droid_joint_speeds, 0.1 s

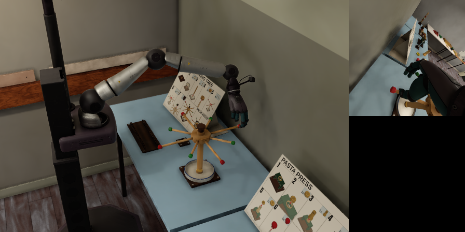R joints -6 64 -41 44 0 70 79, 712 -203 1041, 0 0 -100, -1 -100 0, 42, tips 15 18 124, 24 75 125, 6 75 125, -10 40 66, -22 40 59. Torso joints 741. Base. Camera -45 -1614 2115, 25 80 -55, 95 -30 0

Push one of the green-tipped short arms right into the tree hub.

[0.23, 0.10, -0.08, -0.21, 0.08, 0.41, 0.39, 0.56, 0.000, 0.000, 0.000, 0.000, 0.000, 0.000, 0.000, 0.000, 0.000, 0.000, 0.000, 0.000, 0.000, 0.000, 0.000, 0.000, 0.000, 0.000, 0.00]
